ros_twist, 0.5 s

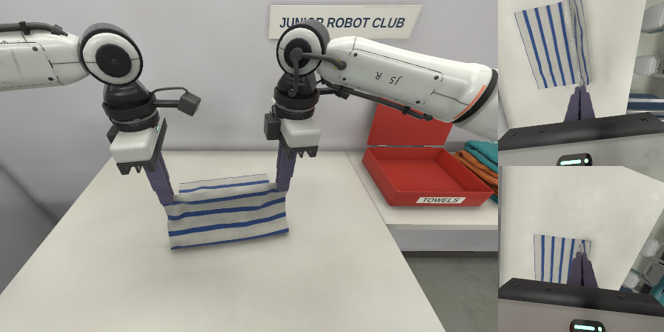R 483 -71 923, 0 1 -100, -99 -15 0, 2. L 448 166 924, 1 -1 -100, -99 -15 0, 2. Base. Head 0 40. Camera 155 0 1249, 76 0 -64, 0 -100 0

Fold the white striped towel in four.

right_twist: {linear: {x: 0.111, y: 0.014, z: -0.038}, angular: {x: 0.14, y: -0.07, z: 0.00}}
right_gripper: {position: 0.000}
left_twist: {linear: {x: 0.113, y: 0.017, z: -0.038}, angular: {x: -0.07, y: -0.10, z: 0.00}}
left_gripper: {position: 0.004}
cmd_vel: {linear: {x: 0.000, y: 0.000}, angular: {z: 0.000}}
head: {pan: 0.00, tilt: 0.00}
